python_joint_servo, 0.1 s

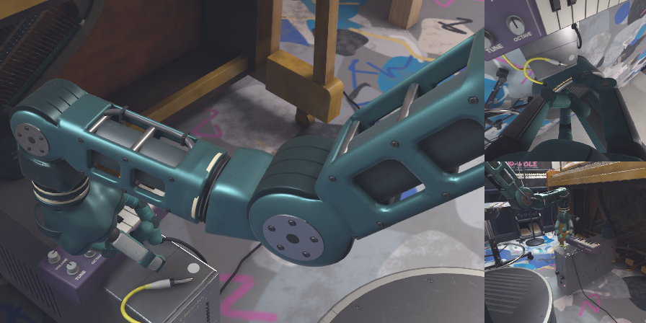R joints 30 29 68 4 -92 144, 411 -239 377, -54 -6 -84, -83 -9 55, 32, tips 0 29 109, 19 11 153, -19 11 152. Torso joints 258. Camera 353 224 979, -10 -71 -69, -99 12 1
arm.servo_j([0.529, 0.505, 1.195, 0.071, -1.601, 2.515])
arm.gripper.move(0.032)
arm.move_thumb(0.000, 0.029, 0.109)
arm.move_index(0.019, 0.011, 0.153)
arm.move_middle(-0.019, 0.011, 0.152)
torso.move(0.258)

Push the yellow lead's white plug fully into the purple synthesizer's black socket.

arm.servo_j([0.528, 0.510, 1.140, 0.071, -1.552, 2.513])
arm.gripper.move(0.031)
arm.move_thumb(0.000, 0.028, 0.105)
arm.move_middle(-0.018, 0.011, 0.152)
